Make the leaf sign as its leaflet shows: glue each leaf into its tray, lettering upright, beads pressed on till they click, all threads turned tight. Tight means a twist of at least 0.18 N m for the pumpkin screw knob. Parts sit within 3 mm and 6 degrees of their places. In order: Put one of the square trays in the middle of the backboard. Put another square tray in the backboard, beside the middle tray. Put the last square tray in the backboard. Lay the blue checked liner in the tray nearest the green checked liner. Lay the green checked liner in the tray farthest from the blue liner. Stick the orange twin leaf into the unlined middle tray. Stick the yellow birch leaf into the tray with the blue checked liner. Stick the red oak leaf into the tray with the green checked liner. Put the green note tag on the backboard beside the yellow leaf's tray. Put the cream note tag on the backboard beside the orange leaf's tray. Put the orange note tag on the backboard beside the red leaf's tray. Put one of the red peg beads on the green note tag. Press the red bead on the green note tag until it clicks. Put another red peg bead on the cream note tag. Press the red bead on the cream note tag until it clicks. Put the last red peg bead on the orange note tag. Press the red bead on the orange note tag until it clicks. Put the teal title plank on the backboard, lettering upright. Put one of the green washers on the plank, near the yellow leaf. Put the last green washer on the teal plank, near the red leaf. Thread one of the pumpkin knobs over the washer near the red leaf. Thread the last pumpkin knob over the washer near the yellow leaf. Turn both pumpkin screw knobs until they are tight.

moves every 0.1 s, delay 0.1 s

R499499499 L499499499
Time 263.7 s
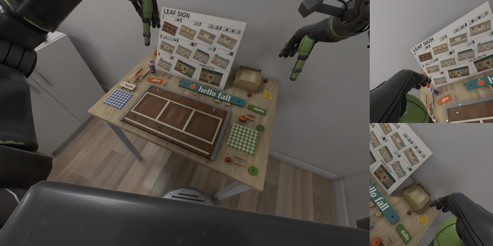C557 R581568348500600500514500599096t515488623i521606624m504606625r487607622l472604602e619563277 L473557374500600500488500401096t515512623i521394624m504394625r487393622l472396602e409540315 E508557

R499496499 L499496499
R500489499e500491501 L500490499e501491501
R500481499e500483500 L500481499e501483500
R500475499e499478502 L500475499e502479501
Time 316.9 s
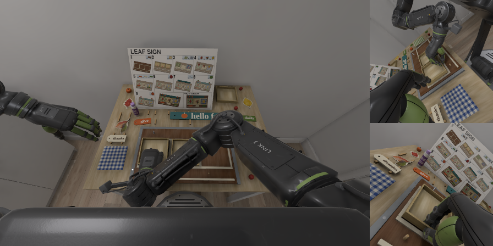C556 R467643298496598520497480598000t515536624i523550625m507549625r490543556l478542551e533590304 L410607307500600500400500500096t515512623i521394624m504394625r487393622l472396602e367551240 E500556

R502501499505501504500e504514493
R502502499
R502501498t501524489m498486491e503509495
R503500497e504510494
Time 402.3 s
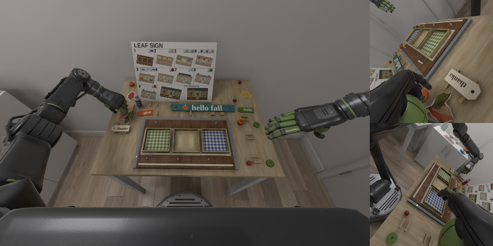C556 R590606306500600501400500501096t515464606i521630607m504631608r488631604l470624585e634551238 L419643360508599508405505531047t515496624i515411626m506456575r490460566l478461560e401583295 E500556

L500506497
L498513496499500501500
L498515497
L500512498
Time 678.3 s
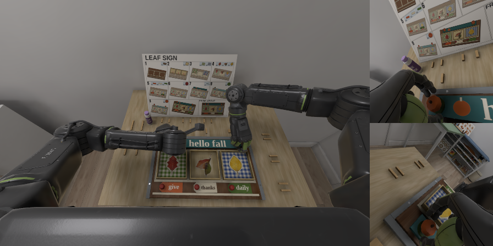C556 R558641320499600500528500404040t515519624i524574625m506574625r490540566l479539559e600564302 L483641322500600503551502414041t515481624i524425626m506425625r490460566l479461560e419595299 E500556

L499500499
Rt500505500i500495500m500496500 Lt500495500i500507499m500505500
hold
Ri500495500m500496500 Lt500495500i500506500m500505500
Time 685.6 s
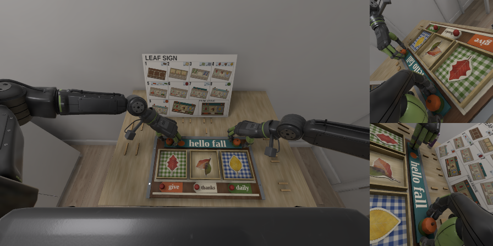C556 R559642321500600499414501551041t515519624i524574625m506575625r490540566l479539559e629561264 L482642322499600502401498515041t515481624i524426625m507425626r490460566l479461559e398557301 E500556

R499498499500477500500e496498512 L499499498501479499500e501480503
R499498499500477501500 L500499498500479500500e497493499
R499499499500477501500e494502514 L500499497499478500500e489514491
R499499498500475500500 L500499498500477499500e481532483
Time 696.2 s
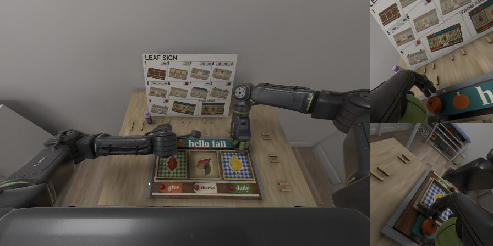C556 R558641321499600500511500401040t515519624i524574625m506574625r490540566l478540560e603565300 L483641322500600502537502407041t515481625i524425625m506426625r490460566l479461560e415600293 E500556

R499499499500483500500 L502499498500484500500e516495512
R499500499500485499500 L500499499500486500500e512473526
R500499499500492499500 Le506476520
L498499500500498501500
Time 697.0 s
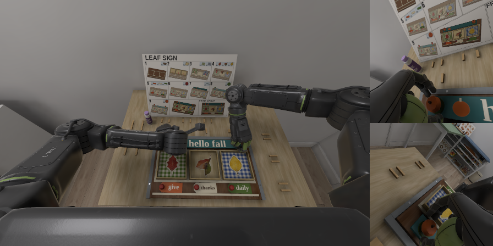C556 R558641321500600500528500404040t515519624i524574625m506574625r490540566l478540560e600565302 L483641322499600503552503414041t515481625i524425625m506426625r490460566l479461560e420595300 E500556

Rt500505500i500496500m500495500 L499499500t500494500i500505500m500505500
Rt500505500i500496500m500495500 Lm500505500
Rt500504500i500496500m500495500 Lt500495500i500505500m500505500
Rt500504500i500496500m500495500 Lt500495500i500505500m500505500
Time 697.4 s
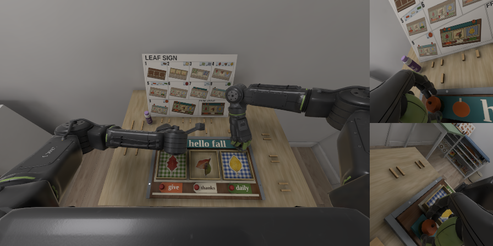C556 R558641321500600500527500404029t515524624i523569625m506568625r490540566l478540560e600565302 L483641322499600502551503414029t515475625i524431625m506431625r490460566l479461560e420594300 E500556

Rt500499500i500496500m500495500 Lt500495500i500505500m500505500
Ri500496500m500500499 Lt500500499i500505500m500500499
Ri500496500m500500499 Lt500501499i500505500m500499499
Ri500496500 Lt500492498i499502499m500505498
Rt500506499i500498499m500497499 Lt501485497i499504498m500508498r500500497l500500498
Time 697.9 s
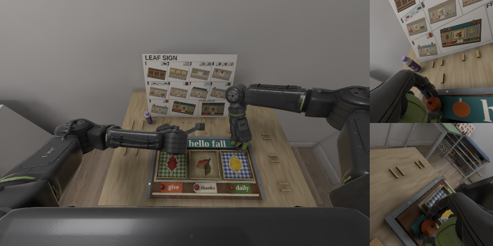C556 R558641320500600499527499404028t515523624i524564626m506567625r490540566l478540560e600565302 L483641322499600503551503414026t515474624i524436626m506432625r490460566l479461560e420594300 E500556

Rt501512498i499496499m500495499r500500497l501500498 Lt501485497
Rt501511498 Lt501484496i499506498m499508498r500500497l501500497
R499499499500501500500t501511497i499495498m500495498r500500497l501500497 L499499499500501500500r500500497
R499499499500518500500t501513497i499494498m500493498r500500497 L499499499500517500500r500500497l501499498
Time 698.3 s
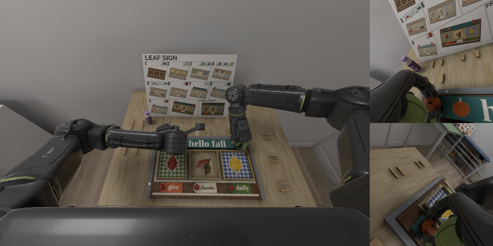C556 R558641321500600499527500404024t515526624i524564625m507566625r490540563l479540557e600565302 L483641322499600502551503414023t515472624i524436625m506432625r490460562l479461556e420594300 E500556

R500499499500540500500r500500497l501500498e516502487 L498500499500538501500m500509497r500500497l500500498e466475500
R500499499500551500500m499493498r500500497l500500498 L498500499500548501500t501484496r500500497l500500498
R500499500500553500500t502514496i499493498m499492497r500500497l500500498 L498500499500550501500t500482495i499507498m500509497l500500498e455466491
R500499500500554500500t502516496i499492498m499491497l500500498 L497500499499552501500t500480494i499508498m500510497r500499497l500499498
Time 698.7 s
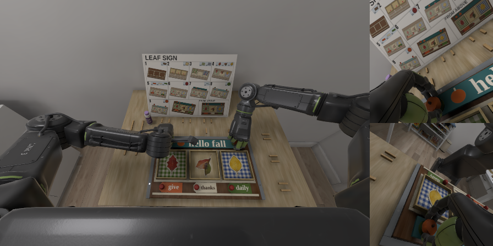C556 R558642321500600499459499409024t515526624i524564625m506566625r490540560l479540554e609566294 L483642322499600502488502401023t517473624i524436625m506434625r490460559l479460554e404582298 E500556

R500499500500553499500t502518495i499491497m500490496r500501498l500501498e529497468 L497500499499551501500t499479494i499509498l500499498
R501499500500554499500r500501498l500501498 L497500500500551500500m500510496e473462492
R501499500501553500500l500501498 L497501500499551500500r499499499l500499499
R501499500501544500500m499489496r500501499 L497501500499542500500
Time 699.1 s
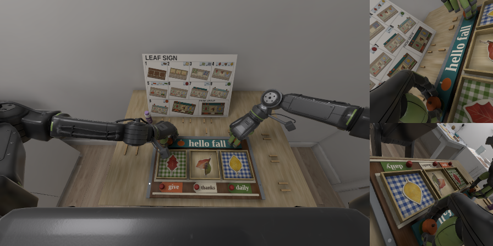C556 R558642321500600499406500466023t515527624i524564625m507567625r490541557l478541552e622565279 L483641322498600502422500438022t517472624i524436625m506433625r490459557l478459552e393566296 E500556

R501499500500532500500 L498500501500530500500e508464512
R501499501501526500500 L498501500500524500500t498480494i498509497m500511496r500498499
R501499500501525500500t502516495i498490497r499501499l500501499 L499501499499523500500
R502499500501521500500 L498501499499520501500e539449523
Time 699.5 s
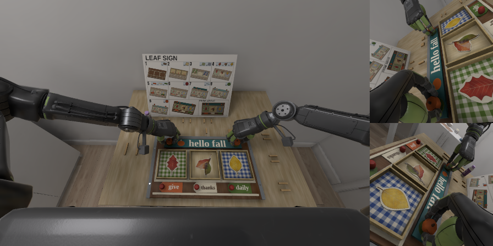C556 R558642321500600499401500510023t515527624i524564625m506567625r490542556l478541551e627563270 L482642321500600502403500475022t515472624i524436625m506433625r490457556l478458551e400549303 E500556

R502499500501514500500 L498501500500513501500e533463516
R502499500501509499500e502494497 L498501502500508501500e522480509
R501499500500507499500 L499501502501506501500
R501499500500507499500 L499501502501506500500
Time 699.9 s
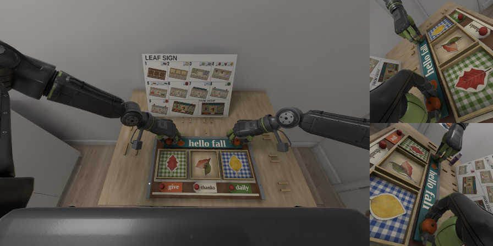C556 R558642321499600499404499527023t516528624i524565625m506567625r490542556l478542551e628561268 L482641322499600502400499490023t515472624i524436625m507433625r490457556l478458551e409538307 E500556

R501499500500507499500 L498500501500507500500
R501499500501506499500 L498500501500507500500
R501499500501506499500 L499501501500507501500
R502499500500507499500 L499501501500506501500
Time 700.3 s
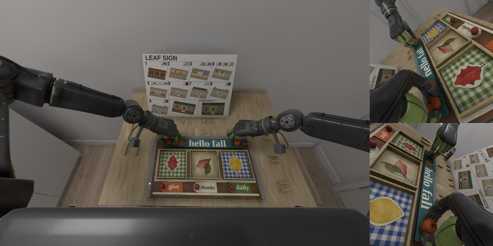C556 R558642321500600500407500537023t516527624i524565625m506567625r490542556l478542551e629561267 L482641322499600502400499500023t515472624i524436625m507433625r490457556l478458551e403546305 E500556

R502499500500507500500 L499500501500506500500
R501499500500507500500 L498500502500507500500
R501499499501507499500t500516496r500501500 L499501501501507500500
R501499499501507499500 L499500501501506500500
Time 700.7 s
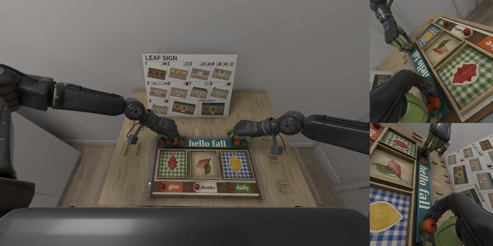C556 R558642321499600500412499547023t516528624i524565625m506567625r490542556l478542551e629560265 L482642322499600502401499511023t516472624i524436625m507433625r490457556l478458551e401551304 E500556

R501499500500507499500 L499500502500506500500
R502499500500506499500 L499501502500507501500
R502499499500508499500 L499500501500509501500
R501499499500517499500e502507491 L499500501500516500500
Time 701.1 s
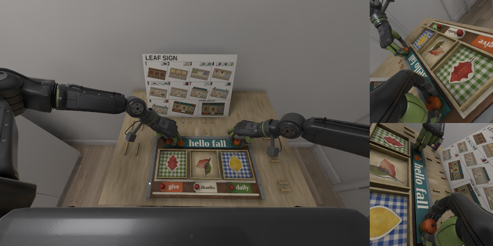C556 R558642321499600499419500559023t516527624i524565625m506567625r490543556l478542550e630560264 L482641322499600502403499525023t516472624i524436625m507432625r490457556l478458551e401554304 E500556

R501499499500525499500 L499500502500523500500
R501499499500527499500 L499500502500526501500e514510508
R501500499500529499500 L500501501500528501500t500481494m499513496
R501500499500534499500 L500501501500532501500e523507512
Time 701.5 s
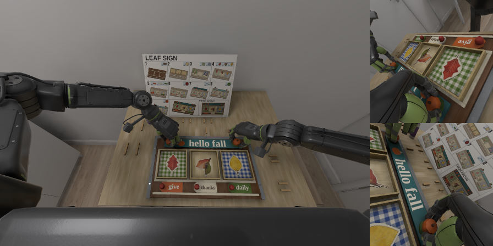C556 R558642321499600499446501584023t515527624i524565625m506567625r490543556l478542550e630565261 L482642322499600502417498556023t516472625i524436625m507433625r490457556l478458551e406559306 E500556

R501499499500538499500t499516495 L499500501501535501500
R501499500500543499500 L500501501500540501500e534504515
R501499500500549499500 L500501501500546501500
R501499500500552499500e475532534 L500501501500550502500e545502513
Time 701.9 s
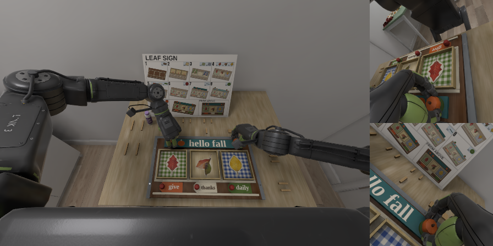C556 R558642321499600499507501600023t515527624i524564625m506566625r490543556l478542550e625574267 L482641322500600502464498593023t516472625i524436625m506433625r490457556l478458551e419561312 E500556

R500499500500553499500 L500501500500551502500
R500499499500542498500 L500501499500540501500e534498508
R500499498499520498500t501518495i499492498m500490496 L500501499500519501500
Rt501515496i499494498m500491496 Lt498480494m500512495
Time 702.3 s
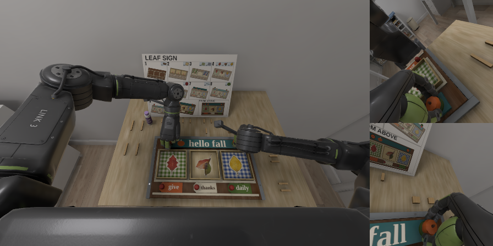C556 R558642321499600500561501579023t514526624i524563625m506566625r490543556l478542550e615585278 L481642322500600502518498598023t516472625i524436625m506433625r490457556l478458551e431560315 E500556

Rt501513497i499495499m500492497
Rt501515496i499494498m500491496
Rt500508498i499497499m500495498 Lt499490497i499504499m500506498
Rt499500500i500499500m500499500 Lt501500500i500499500m499500500
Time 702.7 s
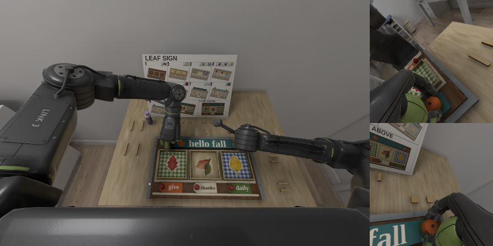C556 R558642321500600500561500579024t515526624i524564625m506567625r490543556l478542550e615585278 L481642322499600502518498598024t515473625i524436625m506433625r490457556l478458551e432560315 E500556

Rt500498500i500502500m500502500 Lt501502500i500498500m500498500
Rt500496500i500504500m500504500 Lt500504500i500496500m500496500
Rt500493500i500509500m500507500r500499502l500499501 Lt500508500i500491500m500492500r500501502l500501502
Rt500495500i500509500r500497503l501498505 Lm500494500r500503503l500502504
Ri500505500r500498506l500499504 Lt499504500m500497500r500502506l500501503
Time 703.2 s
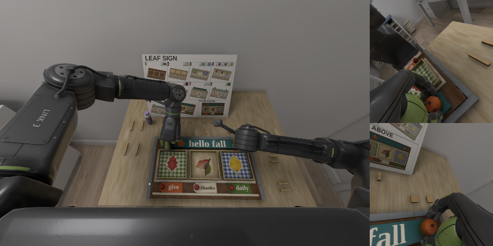C556 R558642321500600499561501579039t514519624i524573625m506573625r490541558l478541552e615585278 L482642322499600502518498598039t516480625i524427625m506425625r490459558l478460553e432560315 E500556

Rt501500500r500499504l501498504 Lr500501503l501502503
R499499499501488500500l501499504 L499499499500489500500r500500502l501502503
R500499499501466501500r500500502l501499504 L499499499501468499500t500499500r500500502l501501503
R500498498500451501500r500500502 L499499499501454499500e462502490
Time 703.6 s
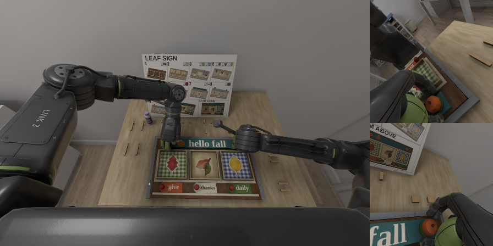C556 R558642321500600500549501587040t515519624i524574625m506574625r490540562l479539557e619580273 L482642322499600502505498600041t515482625i524426625m506425625r490460562l479462557e427561314 E500556

R499497498500447500500r500500502 L499499499500450498500r500500502
R499498498501449500500r500500502l500500501 L499498499500452498500r500500502l500500501e461499486
R500499498501454501500r500500502e513473481 L499499499500457499500r500500502l500500501
R501499499500459501500 L499499500500462499500r500500502
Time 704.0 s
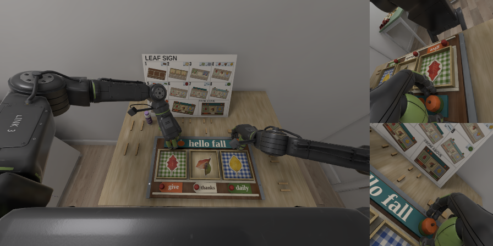C556 R558642320501600499475501597040t515519624i524574625m506574625r490540565l479539559e629567262 L482642322499600502437497578040t515481625i524426625m506425625r490460564l479462559e411560309 E500556

R501498500500465501500r500500501 L499499499500467498500l500499501e476492488
R500498500501470502500 L499498499501472498500
R500498500501473501500 L499498499501474499500
R500498500501474500500 L499499498500475499500
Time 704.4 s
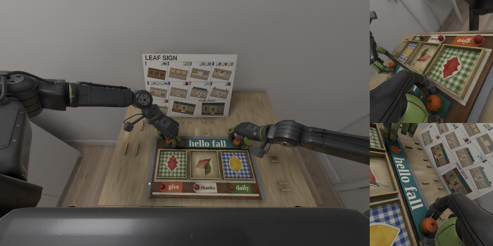C556 R559642320500600499430501572040t515519624i524574625m506574625r490540566l479539560e630562262 L481642322499600502408498540040t515481625i524426625m506425625r490460566l478461560e402556304 E500556

R499498500500479500500 L499499498500481499500
R499498500500486501500 L500499499500488500500
R499499499500490501500 L500499499500490500500
R499499499500490500500 L499499499500491500500
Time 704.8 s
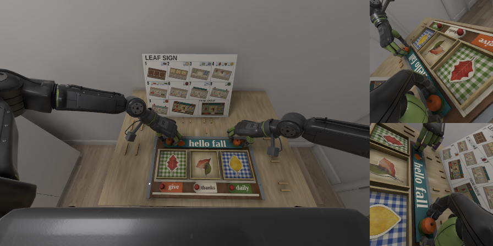C556 R559642321500600500413500550040t515519624i524574625m506574625r490540566l479539560e629561264 L482642322499600502401499514040t515481625i524426625m506425625r490460566l478461560e400552303 E500556

R499499498500490500500 L499500499500491500500
R499499499500491500500e498498506 L499500499501491500500e506486503
R499499499500491500500 L499499499501491500500
R500499499500490500500 L500499499500491500500
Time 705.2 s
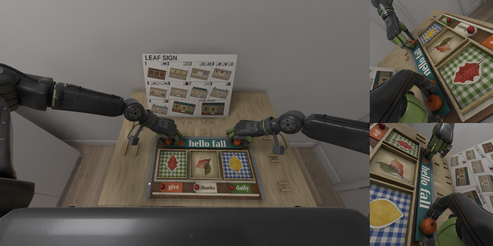C556 R558642321499600499407500537040t515519624i524574625m506574625r490540566l479539560e628561266 L482642322499600503400499500040t515481625i524426625m506425625r490460566l478461560e402546304 E500556

R500500498500490500500 L500499499500491500500
R499499499500491500500e497499507 L500499497500492500500e510485504
R499499500500491500500 L500499497500492500500e493503497
R499498500501488499500 L499500498500488499500e477525489
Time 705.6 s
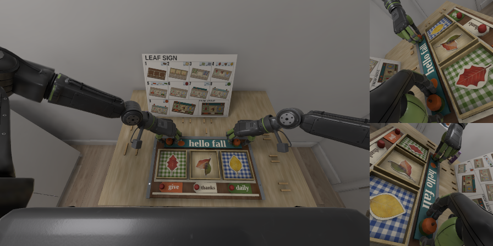C556 R558642321499600499403499523040t515519624i524574625m506574625r490540566l479539560e627561269 L482642322499600502401499487040t515481625i524426625m506425625r490460566l478461560e404542305 E500556

R498498499500483500500 L499499499500483499500
R499498499500480500500 L499499500501481500500
R499500499500479500500 L499499501501480500500
R500500499500479500500 L500499501501480499500
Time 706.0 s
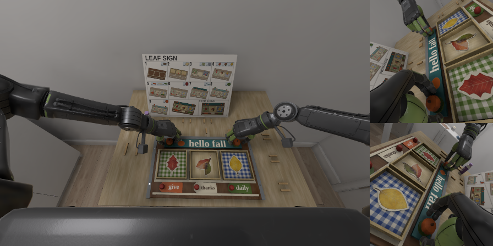C556 R559642321500600500400500497040t515519624i524574625m506574625r490540566l479539560e625563273 L482642322499600502407500463040t515481625i524426625m506425625r490460566l478461560e394559298 E500556

R500499499500472500500 L500499499500473499500
R500499499500459500500e481504531 L500499499500461499500e501537491
R499499499500450500500 L500499500501452499500
R499499500501447500500 L501499500501449499500
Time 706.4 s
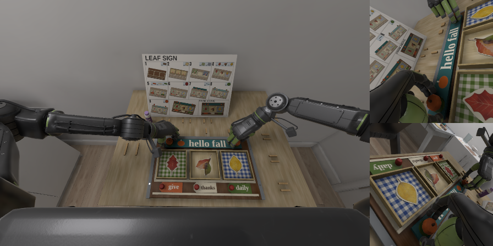C556 R559642321499600500415499447040t515519624i524574625m506574625r490540566l479539560e617565285 L482642322499600502436501423040t515481625i524426625m506425625r490460566l478461560e394574294 E500556

R499499500501447500500e469501535 L501499499501449499500e534535511
R499499500500446499500 L502499499501449499500
R499499500500447499500 L502499499501450500500
R499499498500447499500e473496523 L501500498500450500500e548531508
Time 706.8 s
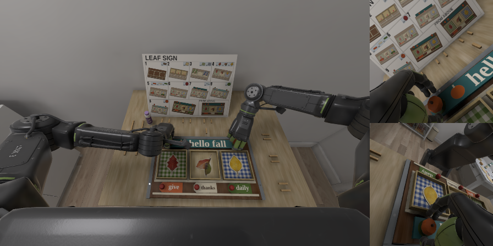C556 R558642321499600499480499402040t515519624i524574625m506574625r490540566l479539560e605565298 L482642322500600503509503400040t515481625i524426625m506425625r490460566l478461560e410590297 E500556

R499498498501459499500 L502500498500461500500
R500499499501481499500 L501499498500482501500
R500499499500495500500
L500500499
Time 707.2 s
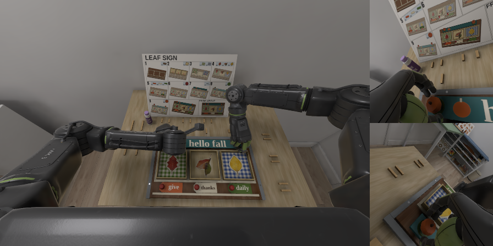C556 R558642320500600500527500404040t515519624i524574625m506574625r490540566l479539560e600564302 L482641322499600503552503415040t515481625i524426625m506425625r490460566l478461560e420596299 E500556

hold
Rt500505500i500495500m500495500 Lt500494500i500504501m500505500
hold
Ri500495500m500495500 Lt500494500i500505500m500505500
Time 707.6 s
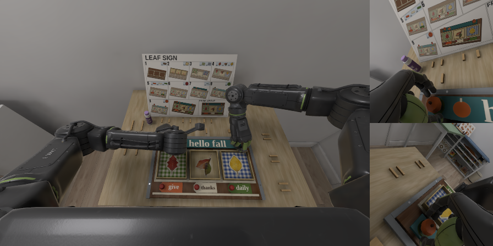C556 R558641320499600499528500404033t515523624i524570625m506571625r490540566l479539560e600564302 L482642322499600503551503414033t515476625i524428626m506429625r490460566l478461560e420596299 E500556

Rt500504500i500495500m500495500 Lt500495500i500507500m500505500
Rt500499500i500495500m500495500 Lt500500499i500506500m500505500
Ri500495500m500495500 Li500506500m500505500
Ri499500500m500498500 Li500507500m500500499
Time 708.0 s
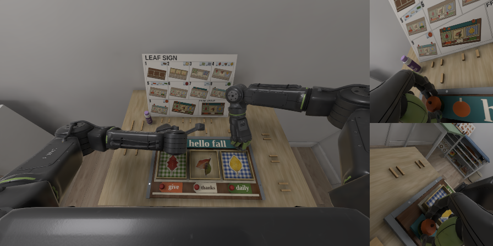C556 R558641320499600499527500404028t515523624i524566625m506566625r490540566l479539560e600564302 L483642322499600503551503414027t515475625i524435626m506433626r490460566l478461560e420596299 E500556

Rt500509499i499497499m500497499r500500499l500500499 Lt500493499i499503499m500502499
Rt501516497i499493498m500494498r500500497l501500497 Lt501485497i498505498m500505498r500500498l501500498
Rt502521494i499490497m499491496 Lt501483497i498506498m500507498r500500497
R499499499500512499500r500500497l501501497 L499499499500511500500t501485497i499507498r500500497l501500497
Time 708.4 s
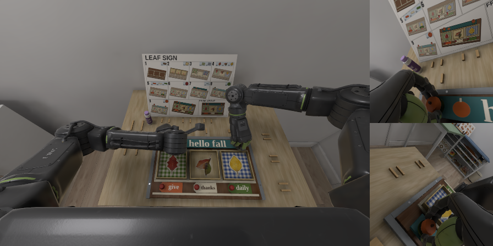C556 R558642320499600499527500404024t515525624i524565625m506565625r490540563l479539557e600564302 L483642322499600503551503414024t515474624i524436626m506433625r490460564l479461558e420596299 E500556

R500499499500534499500t502520494i498489497m500490496r500500497l501501497 L499499499500532500500m500507498r500500497
R500499499500548500500e522502482 L498499499500546501500t501486496i499508497m500508497r500500497l501500498e458470497
R500499500500553500500r500500497l500500498 L498499499500550501500t500483495i499509497r500500497l500500498
R501499500500554500500 L498499499499551501500t500481495i498510497m499509497r500500497l500500498e457464490
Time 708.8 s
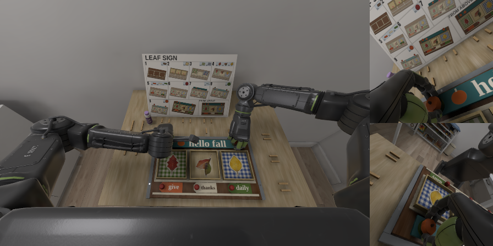C556 R558642321500600499465499406024t514526624i524565625m507565625r490540560l479540554e608565295 L483642322499600502494502400023t517473624i524436625m507434625r490460561l479461555e405585297 E500556

R501499499500554500500m499490496r500501497l500500498 L497499499500552501500t500480494l500500498
R501499499500554500500e530495465 L497500499500551501500t499481494r500499497l500499498e471462492
R501499499500554499500 L497500499499551501500l500499498
R501499499500546500500t504519495r500501499l500501499 L497500500499544500500
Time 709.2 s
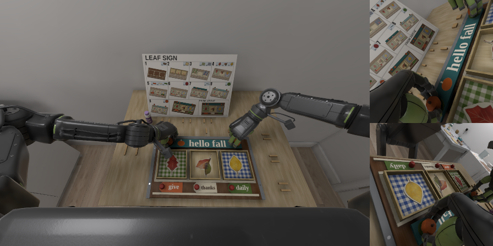C556 R558642321500600499408500462024t514526624i524565625m506565625r490541557l479540552e621564281 L483642322498600502425500434023t517472624i524436626m505434625r490459557l479460552e393569295 E500556

R501499499501534500500 L497500500500531499500e502466509
R501499499501526500500 L497500500500523500500i499511496r499499499l500499499
R501499499500522500500r499501499l500501499 L498500500499521501500
R501499499500522500500e506492489 L498500499499521501500
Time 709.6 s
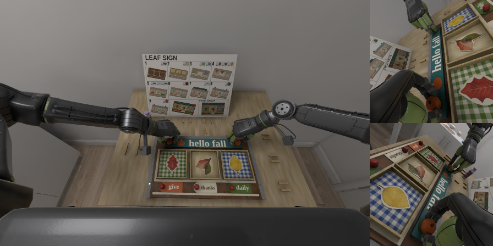C556 R558642321499600499400499504024t515526624i524565626m506565625r490542557l478541551e626562272 L482642322499600502405500470023t516472624i524436625m505433625r490458556l478459551e397554300 E500556

R501499499501520499500 L497500500500518500500t499482495m500510496r500498499e527460517
R501499498501515499500 L498500501501514500500
R500499498500513500500 L498499502501511501500
R500499499500512500500 L498499502500511501500
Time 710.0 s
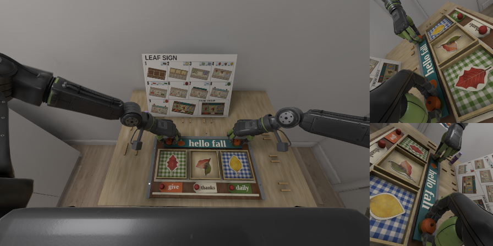C556 R558642321499600500404499530024t515527624i524566626m506565625r490542556l478542551e628560268 L482642322499600503400500493023t516472624i525436625m506433625r490457556l478459551e403544305 E500556

R500499499500512499500 L498500501500512500500
R500499499500512499500 L498500501500512500500e491523494
R500499498500512499500e502496496 L498499501500512501500
R500499498500512499500 L499499501500512501500e497520497
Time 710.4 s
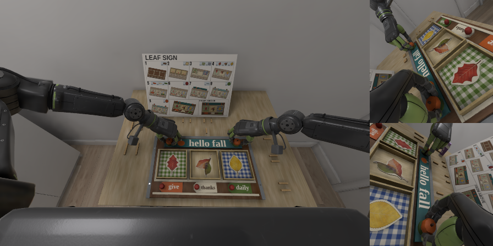C556 R558642321500600500411500547024t515527624i524566626m506565625r490542556l478542551e629559266 L482642322499600502401499511023t516472624i525436625m506433625r490457556l478459551e400553303 E500556

R500499498500513500500 L499500502500512500500t498483494
R500499498500518500500e502507491 L498499501500517500500
R500500498500524499500 L499499501500523500500
R499499498500527499500 L499499502500525500500
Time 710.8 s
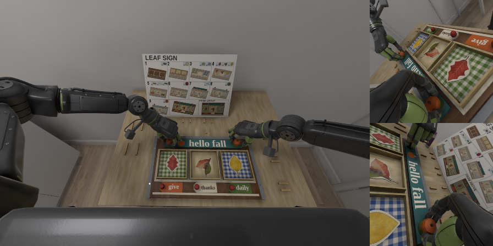C556 R558642321500600499427500569024t515527624i524566626m506565625r490542556l478542551e630561263 L482642322499600502407499537023t516472624i525436625m506433625r490457556l478459551e401560303 E500556

R499499498500528499500i498487496r500501500 L499499502501526501500
R499500498500532500500 L499499502501530501500
R499499499500537500500 L500499502500535501500e527504514
R498499499500542499500 L500499502500540501500
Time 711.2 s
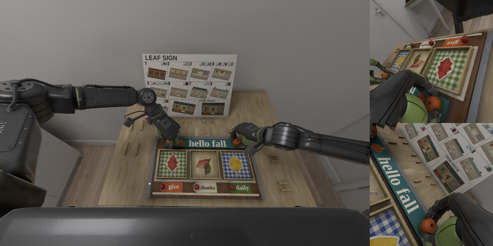C556 R558642321499600499468500595024t515526624i523565626m506565625r490543556l478542551e629566263 L482642322500600502433498574023t515472624i525436625m506433625r490457556l478459551e409564308 E500556

R498499499500548499500 L500500501500545501500e540501517
R498499500500552500500 L500500501500549501500
R498499500500553500500 L501499501500551502500e544498513
R497499500500545499500t502520494m500492497 L501499500500543502500
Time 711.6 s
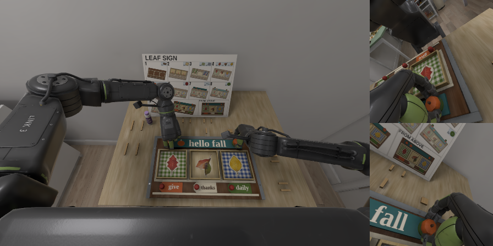C556 R558642321498600500542501591024t515525624i523564625m506564625r490543556l478542551e620579275 L481642322500600502498498600023t515473624i525436625m506434625r490457556l478459551e426564314 E500556

R497499499500524498500 L501499500500523501500
R497498499500507499500 L501499499501507500500
hold
R498499499t505520495i499490497m500491497
